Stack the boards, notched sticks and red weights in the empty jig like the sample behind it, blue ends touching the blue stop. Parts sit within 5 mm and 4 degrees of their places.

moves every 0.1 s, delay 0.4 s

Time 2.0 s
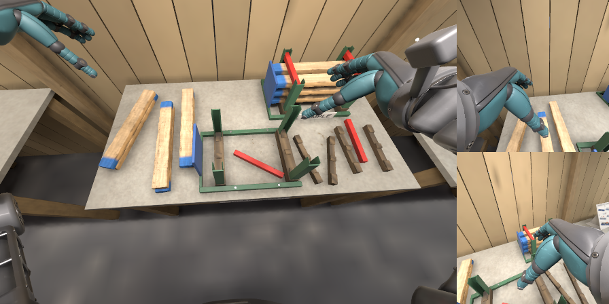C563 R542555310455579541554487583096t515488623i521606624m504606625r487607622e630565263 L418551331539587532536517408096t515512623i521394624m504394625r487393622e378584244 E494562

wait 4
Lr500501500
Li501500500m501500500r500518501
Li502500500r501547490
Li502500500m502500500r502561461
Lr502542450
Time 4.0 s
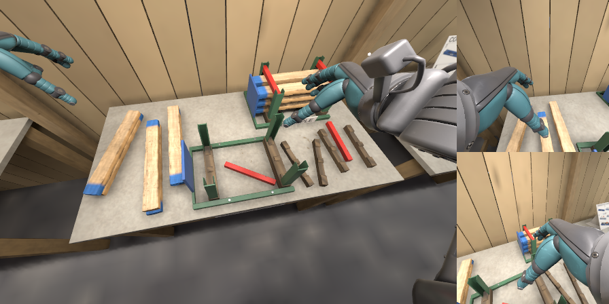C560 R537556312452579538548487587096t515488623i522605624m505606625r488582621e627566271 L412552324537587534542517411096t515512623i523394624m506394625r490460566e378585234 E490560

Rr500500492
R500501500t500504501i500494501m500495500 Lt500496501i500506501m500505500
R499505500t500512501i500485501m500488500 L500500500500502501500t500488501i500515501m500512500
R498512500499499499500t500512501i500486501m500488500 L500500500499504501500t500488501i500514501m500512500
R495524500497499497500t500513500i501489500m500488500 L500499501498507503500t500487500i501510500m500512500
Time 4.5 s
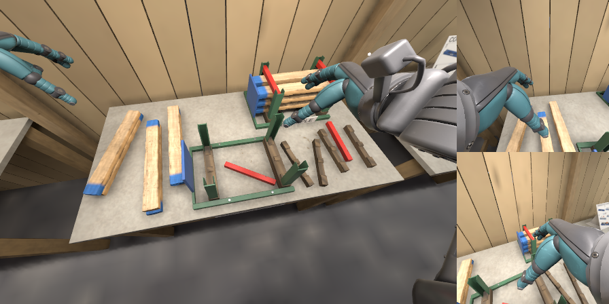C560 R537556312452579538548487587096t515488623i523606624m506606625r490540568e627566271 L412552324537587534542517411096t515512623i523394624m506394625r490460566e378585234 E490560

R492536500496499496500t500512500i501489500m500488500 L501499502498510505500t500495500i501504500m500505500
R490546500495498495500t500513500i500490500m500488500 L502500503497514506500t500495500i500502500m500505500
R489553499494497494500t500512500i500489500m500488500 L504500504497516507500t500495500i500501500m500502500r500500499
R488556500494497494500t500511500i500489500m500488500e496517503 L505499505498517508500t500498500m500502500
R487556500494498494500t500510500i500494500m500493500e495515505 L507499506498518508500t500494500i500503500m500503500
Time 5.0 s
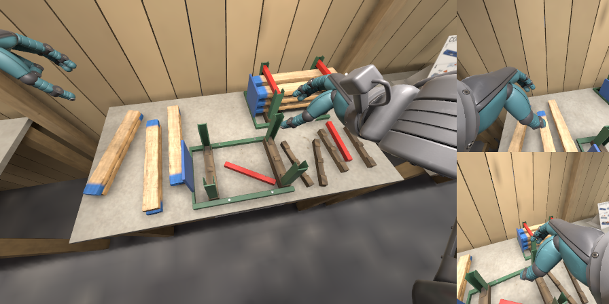C560 R535565312455582535546489588066t515506624i524586626m506588625r490540566e627569272 L412552325536589529532517407070t515496624i524412626m506410625r490460566e378584236 E490560

R488556500494498494500t500502500i500496500m500495500 L508500508498517508500t500501500i500500499m500501500
R489557499494498495500t500503500i500498500m500497500 L509499509499517508500i500499500r500500501
R489557498494498495500t500502499i500496499m500498499 L510500509499517508500
R489556498494498494500t500502500i500499500m500499500 L511500510500517508500
R489554499495498494500t500504499i500497499m500497499r500500499 L512502510500517509500
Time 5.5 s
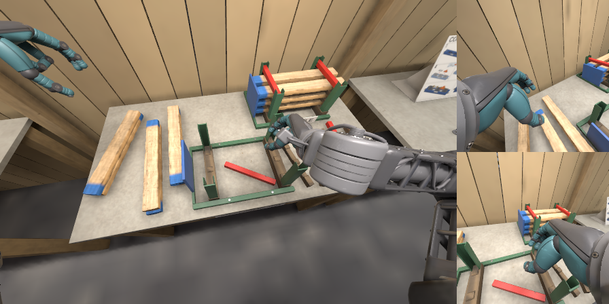C560 R529594311463590523541493591036t515521624i524572626m506573625r490540566e625578273 L415552327530594514500515401062t515491624i524414625m506414625r490460566e382580242 E490560

R491552500496499495500t500500501i500501500m500499500r500499500e490518504 L512504510501517509500
R493548500497499497500e493515501 L511510509501517508500
R496542500498499498500m500501501e496515498 L511516509502517508500
R498532499e498512497 L510524508503517508500
R500520499499500500500t500500499r500501500 L510530508503517508500
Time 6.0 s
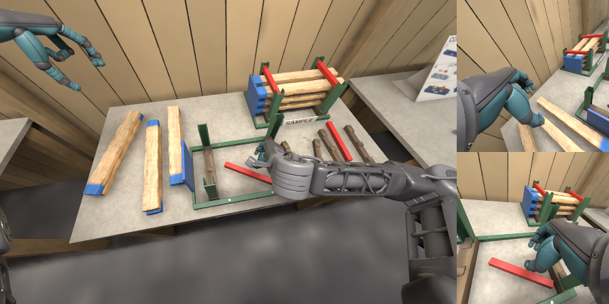C560 R524623310471595513538499593029t515524624i524568625m506569625r490540566e619589276 L420553332517598506468511406066t515493624i524412626m506413625r490460566e388575250 E490560

R501509500 L509535507503517508500
L509540507504517508500
L509545506505517507500
L508549506505517507500
L508549505505517507500
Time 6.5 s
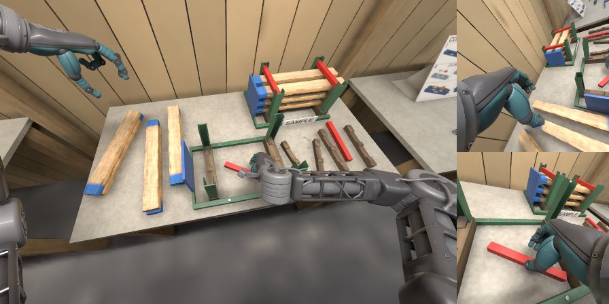C560 R523638310472595511537500593032t515523624i524570625m506570626r490540566e618594275 L424566336504600507439508421066t515493624i524412626m506413625r490460566e391579252 E490560

L508549506505517506500
L508549506506517506500
L508550506507517506500
L508550505507517505500
L508550505507517505500
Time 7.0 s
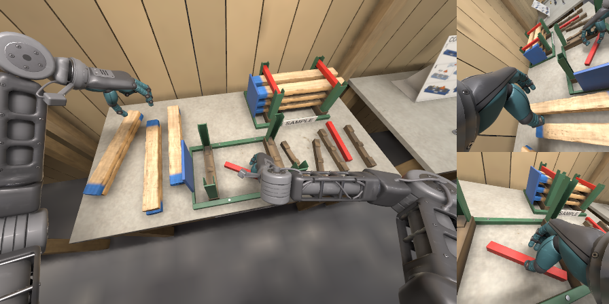C560 R523638310472595511537500593032t515523624i524570625m506570626r490541566e618594275 L428590340495599516417504445066t515493624i524412626m506413625r490460566e392591249 E490560

L506546505506514504500
L505541504505511503500
L503530502503506501500
L501519500
L499509500501501500500
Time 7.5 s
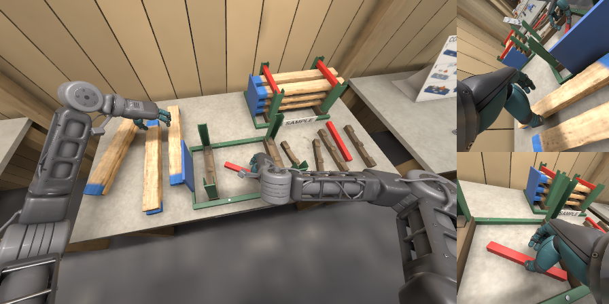C560 R523638310472595511537500593032t515523624i524570625m506570626r490541566e618594275 L432614343492596528405501470066t515493624i524412626m506413625r490460566e393600247 E490560

hold
hold
hold
hold
R499504500
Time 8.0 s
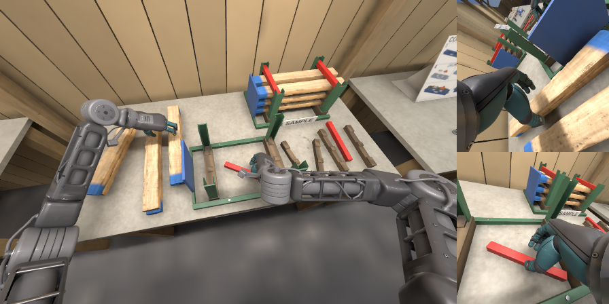C560 R523638310472595511537500593032t515523624i524570625m506570626r490541566e618594275 L433626344493594533402500478066t515493624i524412626m506413625r490460566e395606244 E490560

R498509500499499500500t500504500i500496500m500494499
R498516500
R499520500i500495500m500495500
R500518499t500503500i500496500m500496500
R500512499t500503500i500495500m500496500
R500506500t500503500i500495500m501500500
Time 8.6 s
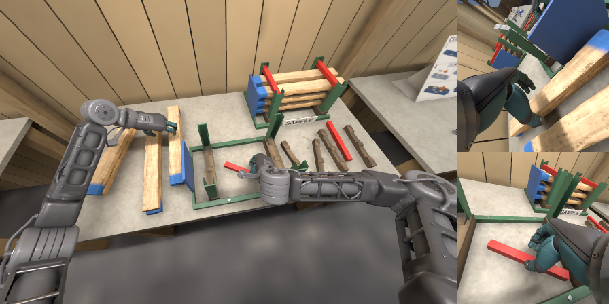C560 R522642310472596510536501593026t515526624i524567625m506566625r490541566e618596274 L433625344493594533402500478066t515493624i524412626m506413625r490460566e395606244 E490560

Rt500499500i499500500m500499500
Rt501508498i499497499m500496498r500500499
Rt501518494i499492497m499491496r500500497
Rt502524492i498488496m499489495
Ri498489496r500500497
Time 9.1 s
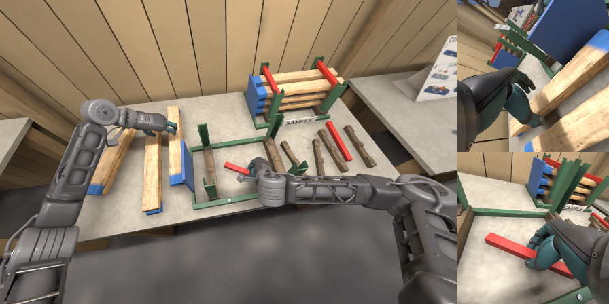C560 R522647310472596510536501593020t515528624i524563626m507563625r490541566e618598273 L433625344493594533402500478066t515493624i524412626m506413625r490460566e395606244 E490560

R500498500i498489496m500489496r500500497
R500494501
R500487501r500500497
R500472501e500488505
R500459501t503523492r500501497e500483507
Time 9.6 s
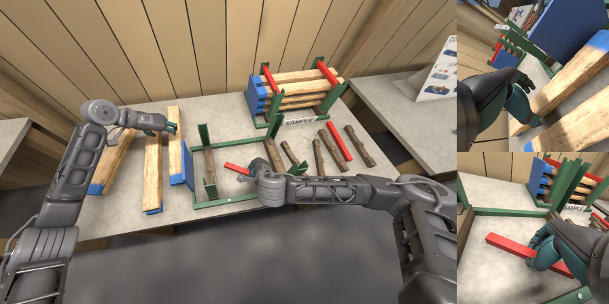C560 R522647309472596510536501593017t515530624i523562625m506562625r490541562e618598274 L433625344493594533402500478066t515493624i524412626m506413625r490460566e395606244 E490560

R500446502e499480509
R500441501e498480510 Le498497500
R500439500r500501498e497479510
R500440500e494478511
R505441503500502500500e497477509
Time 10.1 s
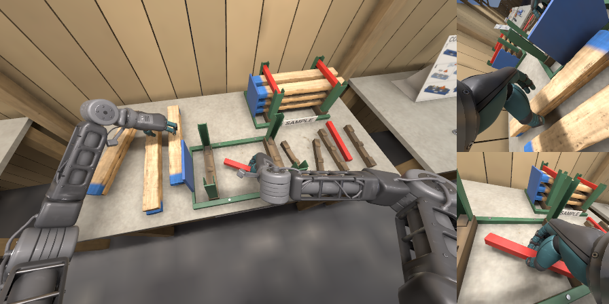C560 R522632309472596510536501593017t514530624i523562625m507562625r490541558e617592276 L433625344493594533402500478066t515493624i524412626m506413625r490460566e395606244 E490560

R512444505500504500500e502476505
R524450509500507500500e510471497
R535459513500510500500e520471488
R545472516500513500500e526479480
R553485517500514500500e529489473
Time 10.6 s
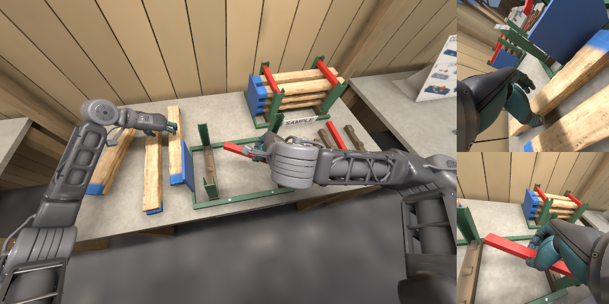C560 R524603310473596511539501592017t515530624i523562625m507562625r490542556e616581281 L433625344493594533402500478066t515493624i524412626m506413625r490460566e394605244 E490560

R554499518499515500500t500510496i500494498m499494498r500501500e527495471
R552503519500516500500
R552504520500516499500t498491505i501502503m501502504r500498510
R553505519500515499500t498492505m501502504r500497510
R549508518500514499500t499496504i500500502m501500503
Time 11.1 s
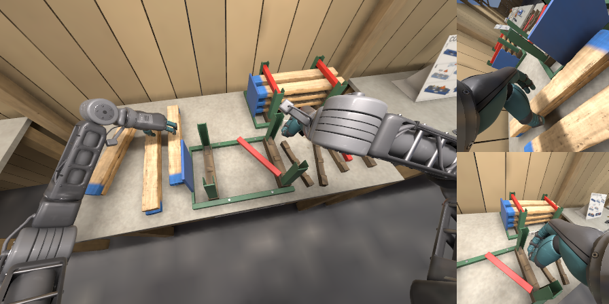C560 R547590319475595516558501581000t517546619i523555623m506552621r490543556e628571270 L433625344493594533402500478066t515493624i524412626m506413625r490460566e394605244 E490560

R530506511500509500500t500502501i500495500m500497500
R510503504t500505500i500494500
Rt501509497i499495498m499495498r500500499
R500500500t501515494i498493496m499492496r500500498
R500496500t501509496i499499498m500497498
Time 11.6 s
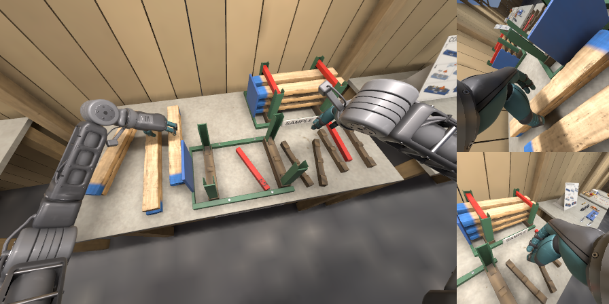C560 R571593329480596522576501565000t515540625i524555626m507552625r490540566e637572258 L433626344493594533402500478066t515493624i524412626m506413625r490460566e394606244 E490560

R499491499t500494499i501509500m500509500r500500501
R492491498500501500500t500482501i502517501m500515500
R485495496t499480502m500516501
R476508494500502500500t500486501i500510500m500512501
R470522492500503500500t500494500i499504500
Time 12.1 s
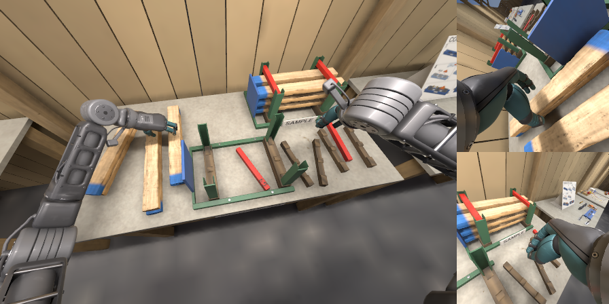C560 R571592329480596522576501564000t516543623i523554625m506552624r490540564e637571258 L433626344493594533402500478066t515493624i524412626m506413625r490460566e394606244 E490560

R466533491500503500500
R464537490500503500500e480511523
R462538490500503500500e476505525
R462537490501504500500e475496526
R462537490500504500500e470498527
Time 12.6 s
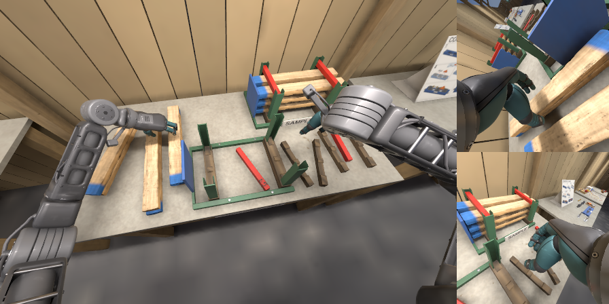C560 R558598325481596523579501561031t515524624i524570625m506570626r490540566e630575268 L433625344493594533402500478066t515493624i524412626m506413625r490460566e394606244 E490560

R463536490500503500500e466505526
R463537490500503500500
R464538490500503500500
R470536491500503500500e467516516
R477532494500502500500
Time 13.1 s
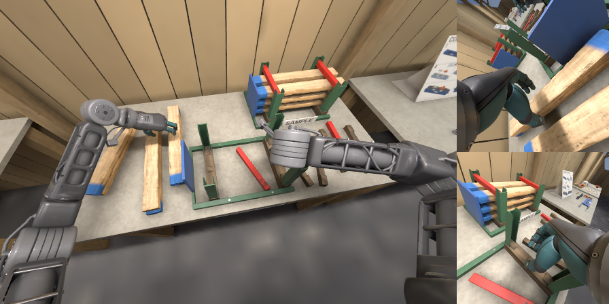C560 R539617320483595525583500556032t515523624i524570625m506570626r490540566e615577281 L433625344493594533402500478066t515493624i524412626m506413625r490460566e394605244 E490560

R487524497500501500500
R494517498
R498509499
hold
hold
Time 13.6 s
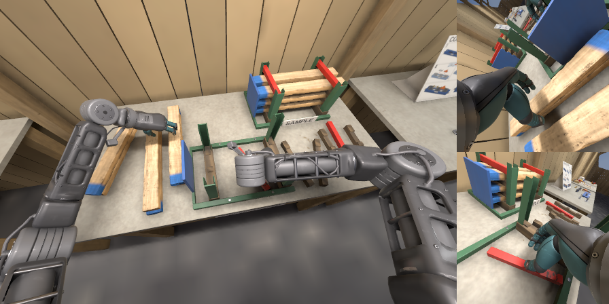C560 R525635316484595526585500552032t515523624i524570625m506570626r490540566e601585288 L433625344493594533402500478066t515493624i524412626m506413625r490460566e394605244 E490560

hold
hold
Re499491502
Re498478505
Re497472506
R500499500e494470506
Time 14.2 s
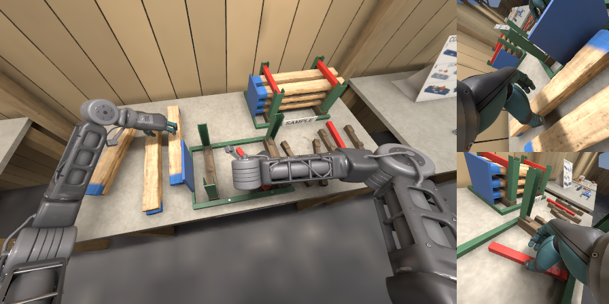C560 R525637315484595525585500552032t515523624i524570625m506570626r490540566e600586289 L433625344493594533402500478066t515493624i524412626m506413625r490460566e394605244 E490560

Re493471505
R499499500e494472505
Re493472503
Re493477502
hold
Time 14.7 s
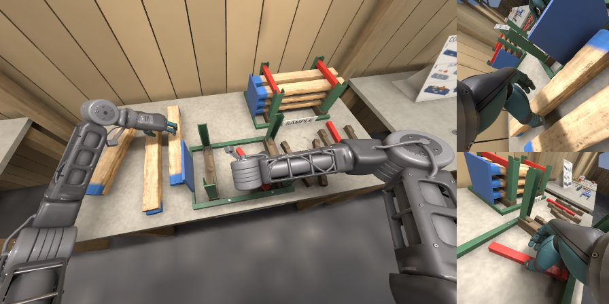C560 R525637315485595526585500552032t515523624i524570625m506570626r490540566e598573291 L433625344493594533402500478066t515493624i524412626m506413625r490460566e394605244 E490560

hold
hold
hold
R501504501
R502510500500499501500t500505500i500495500m500494500
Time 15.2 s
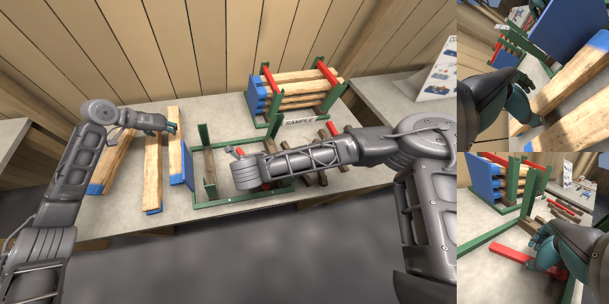C560 R525637315485596525585500552032t515523624i524570625m506570626r490540566e596564292 L433625344493594533402500478066t515493624i524412626m506413625r490460566e394605244 E490560

R502518500
R502523500t500505500i500494500m500494500e499509501
R500520500t500504500i500494500m500494500e496506502
R500513500t500504500i500494500m500494500
R500507500t499500500i500499500m500498499
Rt501510497i499495498m500494497r500500499
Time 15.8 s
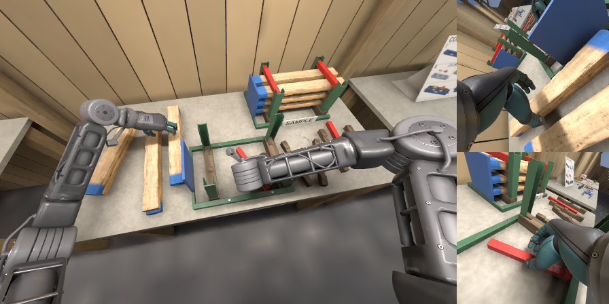C560 R525643316484595525585501553022t515528624i524565626m506564626r490540566e596567292 L433625344493594533402500478066t515493624i524412626m506413625r490460566e394605244 E490560

Rt502521493i498491496m499490495r500500497
Rt503528489i498487495m499486494
R500499499r500500497
R500494499i498486496r500500497
R500487500m499486494
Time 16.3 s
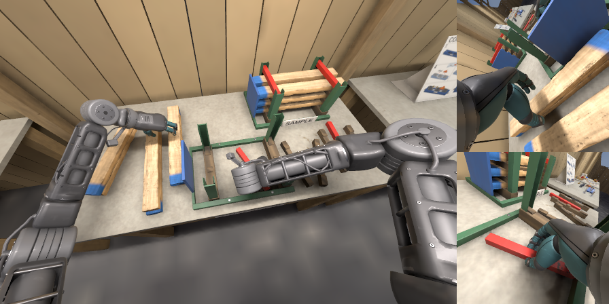C560 R525647316483595525585501553017t515530624i524562625m506562626r490540564e595569292 L433626344493594533402500478066t515493624i524412626m506413625r490460566e394606244 E490560

R500474500i497486495r500501497
R500461500
R500448500e509475495
R500442501r500501498e507473494
R500440501e508472493
